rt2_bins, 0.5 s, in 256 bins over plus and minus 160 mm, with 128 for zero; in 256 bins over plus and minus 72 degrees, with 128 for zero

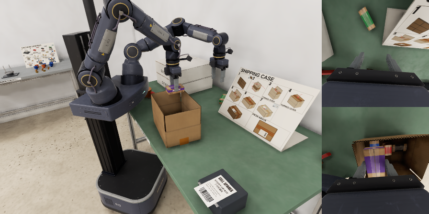R 392 20 233, 0 0 -100, 61 -80 0, 53. L 594 244 211, 0 0 -100, 72 -69 0, 66. Base. Camera 693 -854 621, -36 80 -48, 93 36 -9

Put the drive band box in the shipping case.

0 128 128 128 128 128 128 153 154 204 74 128 128 180 101 128 128 128
